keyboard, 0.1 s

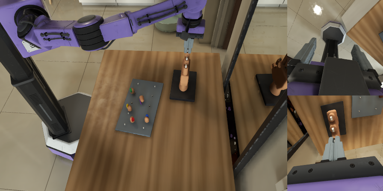R 133 645 687, 0 100 0, -98 0 18, 4. L -216 507 1098, 0 100 0, 40 0 -92, 94. Base. Camera 1716, -5 81 59, 100 6 0

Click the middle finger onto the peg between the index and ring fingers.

R> f2 x4
